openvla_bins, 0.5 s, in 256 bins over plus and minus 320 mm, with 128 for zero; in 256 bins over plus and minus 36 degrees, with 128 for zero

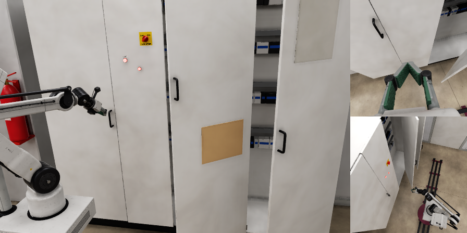R -422 -17 1650, 27 35 90, 95 5 -30, 0. Base. Camera 1695, -4 -95 -31

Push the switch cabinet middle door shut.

128 128 128 128 128 128 0 128 77 127
